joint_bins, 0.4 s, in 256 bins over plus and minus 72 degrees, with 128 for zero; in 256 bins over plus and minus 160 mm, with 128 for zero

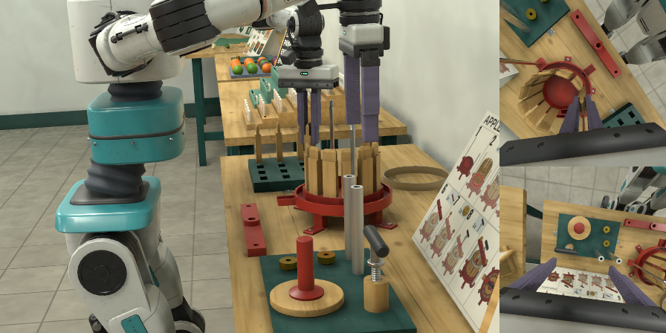R joints 113 67 -98 94 100 -102 27, 450 -401 303, 0 0 -100, -1 100 0, 128. L joints 93 21 -94 101 -87 87 -39, 418 45 182, -1 1 -100, -88 48 1, 15. Torso joints 376. Base. Camera 229 -1552 554, 3 97 -26, 100 -4 -5

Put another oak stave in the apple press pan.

128 128 128 128 128 128 128 255 127 128 127 128 126 127 128 0 128 128 128 128
